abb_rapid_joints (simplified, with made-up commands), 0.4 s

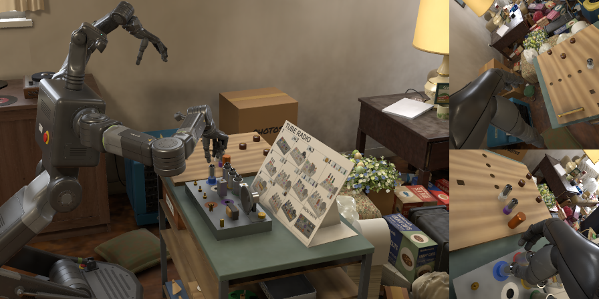R joints 99 70 -83 120 78 -60 22, 487 -240 137, 1 -1 -100, 85 52 0, 33, tips 14 22 124, 24 70 125, 6 70 125, -10 41 58, -22 40 52. L joints 139 49 -77 111 95 -103 62, 433 192 405, 0 0 -100, -100 0 0, 96, tips 15 12 123, 21 -106 124, 4 -106 125, -13 -107 122, -28 -104 102. Torso joints 161. Base. Camera -415 -1997 1006, 44 81 -39, 88 -47 1
T_ROB_R: MoveAbsJ [99.5,70.2,-83.3,120.4,78.3,-59.8,21.8], v10, fine, tool0;
T_ROB_R: g_MoveTo 33.0;
T_ROB_R: Set_thumb [14.4,21.6,124.5];
T_ROB_R: Set_index [23.9,69.7,124.8];
T_ROB_R: Set_middle [6.3,69.5,124.5];
T_ROB_R: Set_ring [-9.9,40.6,58.4];
T_ROB_R: Set_little [-21.7,40.3,52.4];
T_ROB_L: MoveAbsJ [138.7,49.3,-76.6,110.7,95.2,-102.7,62.1], v10, fine, tool0;
T_ROB_L: g_MoveTo 96.0;
T_ROB_L: Set_thumb [15.1,12.0,123.1];
T_ROB_L: Set_index [21.1,-105.7,124.2];
T_ROB_L: Set_middle [4.0,-106.2,125.3];
T_ROB_L: Set_ring [-12.5,-106.9,121.5];
T_ROB_L: Set_little [-28.1,-104.4,102.2];
Set_torso [161.3];
Set_base [0.0,0.0,0.0];

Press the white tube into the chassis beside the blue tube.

T_ROB_R: MoveAbsJ [101.2,52.7,-84.7,111.1,73.4,-62.5,30.7], v300, fine, tool0;
T_ROB_R: g_MoveTo 35.9;
T_ROB_R: Set_thumb [15.4,21.0,124.4];
T_ROB_R: Set_index [23.9,72.3,125.8];
T_ROB_R: Set_middle [6.3,72.5,125.5];
T_ROB_R: Set_ring [-9.9,40.4,62.9];
T_ROB_R: Set_little [-20.6,38.8,59.6];
T_ROB_L: MoveAbsJ [138.6,49.4,-76.6,110.8,95.2,-102.6,62.1], v10, fine, tool0;
